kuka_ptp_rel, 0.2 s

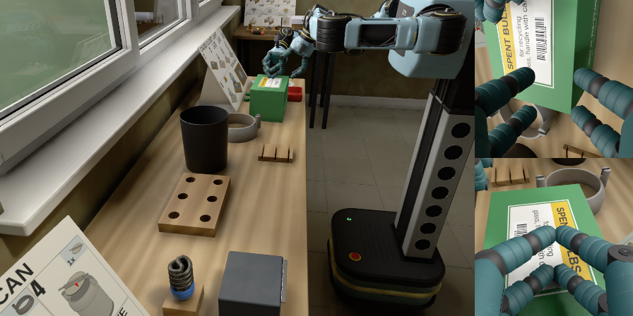R joints 28 42 -22 83 -75 73 -162, 538 -177 916, 19 87 -45, 98 -21 0, 0, tips 19 -5 130, 19 8 131, -19 6 130, -19 -7 130. L joints 88 2 -91 92 62 -88 87, 467 -97 950, 43 -3 -90, -90 6 -43, 30, tips 18 23 131, 19 -23 131, -19 -23 131, -19 23 131. Torso joints 680. Base. Camera 445 1293 1373, 13 -85 -51, -99 -15 0

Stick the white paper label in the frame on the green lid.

R: PTP_REL {A1 1.24, A2 0.01, A3 -1.11, A4 1.84, A5 -1.80, A6 -0.36, A7 3.24}
L: PTP_REL {A1 1.90, A2 1.39, A3 -1.56, A4 7.99, A5 -3.29, A6 -2.45, A7 6.49}
L: GRIP(30.8)
